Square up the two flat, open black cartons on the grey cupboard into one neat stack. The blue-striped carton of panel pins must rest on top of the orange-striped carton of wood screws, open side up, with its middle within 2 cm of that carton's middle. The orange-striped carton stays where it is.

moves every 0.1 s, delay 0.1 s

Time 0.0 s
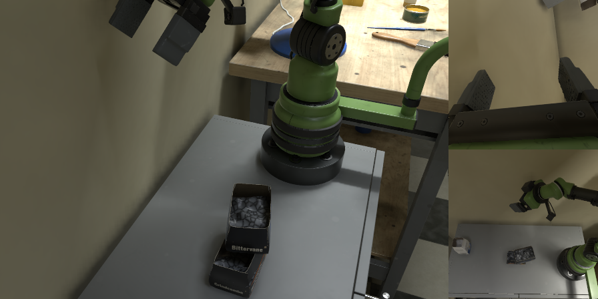C537 R475555378445572457565503424094

hold
R502503500503496502500
R504507499507491505500
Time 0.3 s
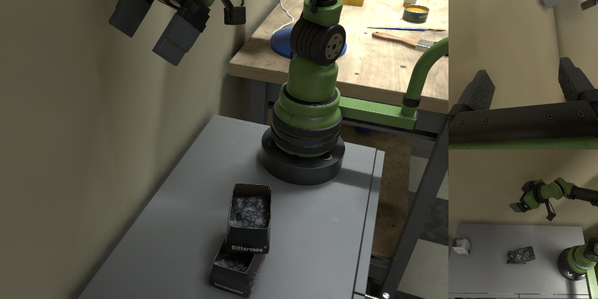C537 R475556378445572457565504424094

R509515498515480510500
R514523497523469516500
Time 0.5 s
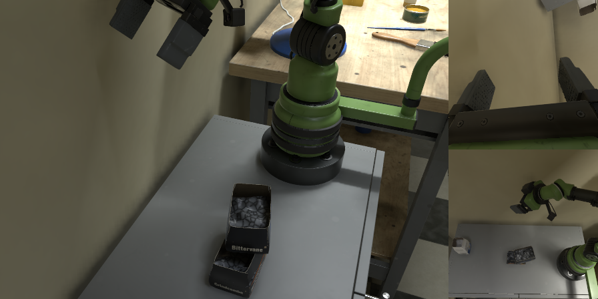C537 R476558378446572457571513431094

R518529497528460521500
R520531496531456523500
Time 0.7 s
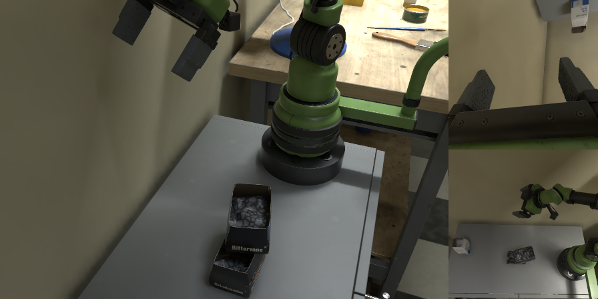C537 R479562377447573457582532453094

R520532496531454523500
R520532496531452522500
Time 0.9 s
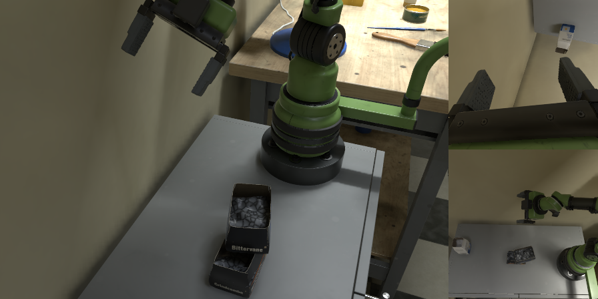C537 R482568377448574457585550484094

R520533496529451522500
R521532496528451522500
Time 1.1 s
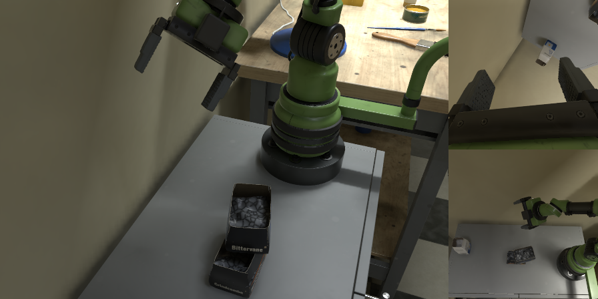C537 R486574376452576456578560518094

R521532496527450522500
R521532496526450522500
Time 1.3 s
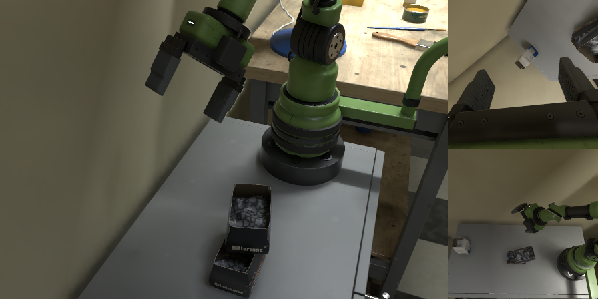C537 R489579375455577455559564549094

R522533495525449521500
R522533495524448521500
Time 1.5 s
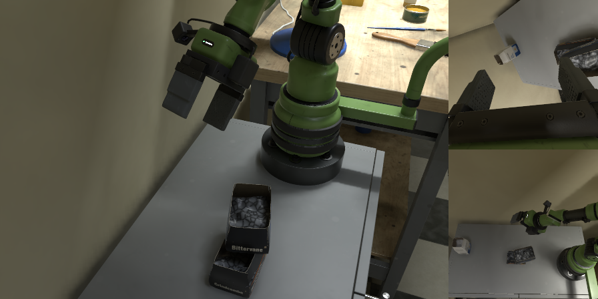C537 R493585374458578454532560573094

R522533495522447521500
R522533496520447520500
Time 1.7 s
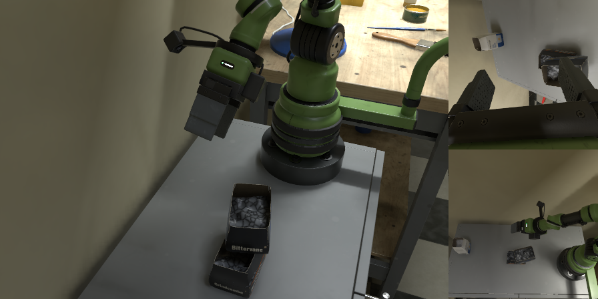C537 R496590374463580453499551586094

R523533496517447520500
R523533496516446520500
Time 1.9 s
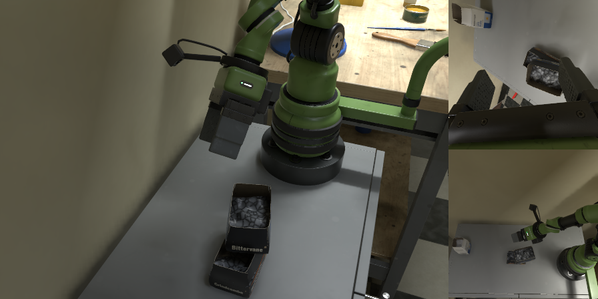C537 R500596373469582451466539586094

R523533495514445520500
R522533496512445519500
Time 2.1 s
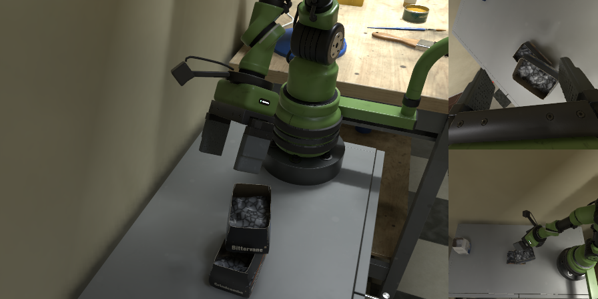C537 R504602372476583450436525573094

R522531496509448517500
R520528497507453515500
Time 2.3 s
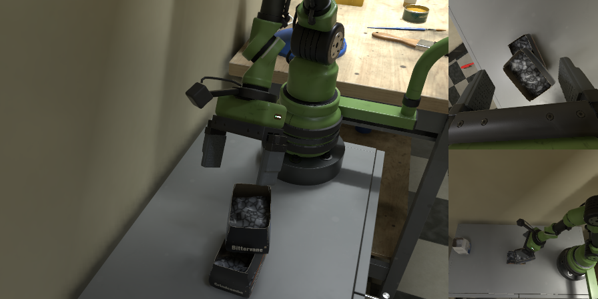C537 R508607371483584448414513549094

R516522498504462512500
R511516499502473509500
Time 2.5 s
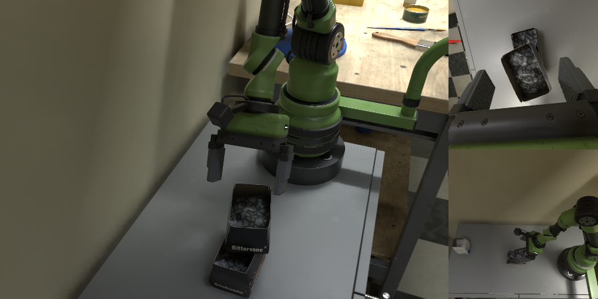C537 R511612370490585448404505526094

R506509499501484505500
hold
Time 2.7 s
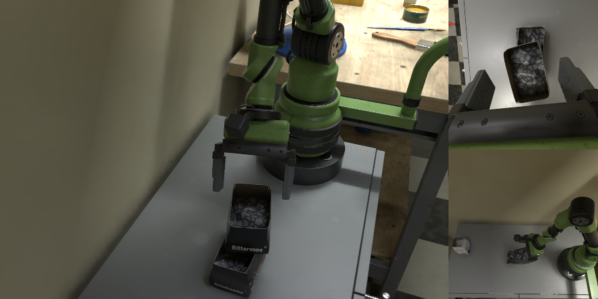C537 R512614370493585447401501515094

hold
hold
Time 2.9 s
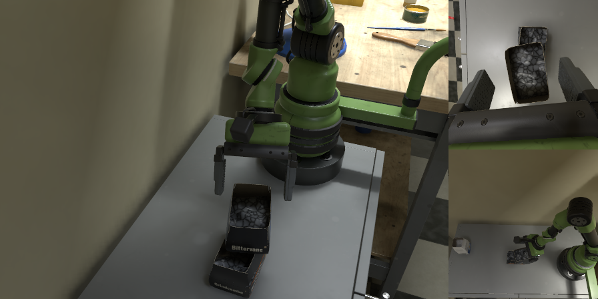C537 R512614370493585447401500512094

R500501500500500500500
R499509498500499500500
R499518496
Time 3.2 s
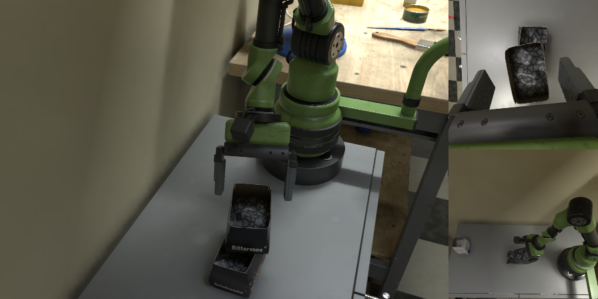C537 R512614370494585447401500512094

R498527495500498500500
R499532496
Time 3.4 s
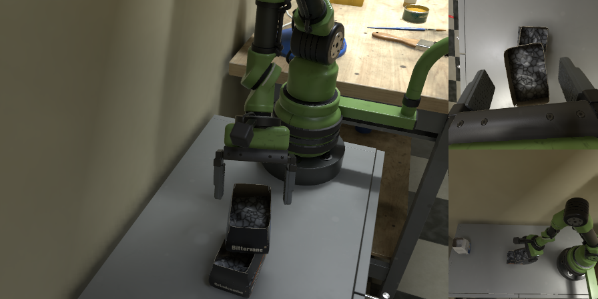C537 R512618369494585447401500511094

R499530497
R500524499
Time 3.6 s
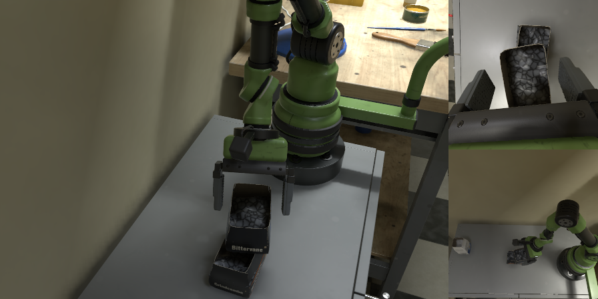C537 R512623369495585447401500510094

R500515500
R500508500
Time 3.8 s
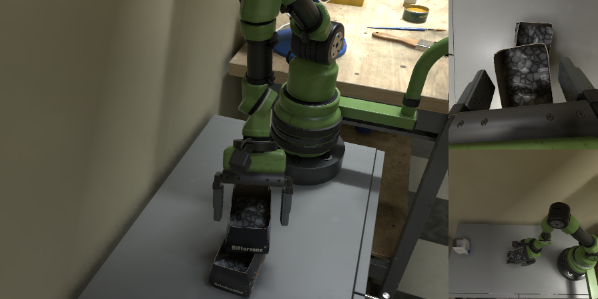C537 R512627368495585447401500510094

hold
hold
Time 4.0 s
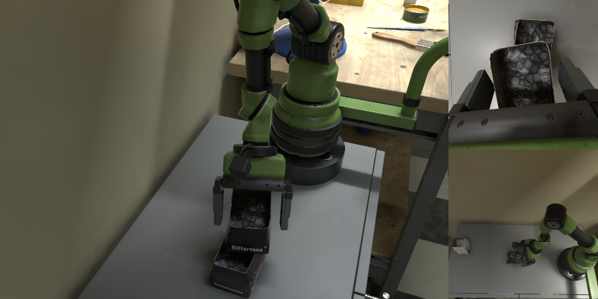C537 R512629368495585447401500510094

R500501500
R500501500500500500461
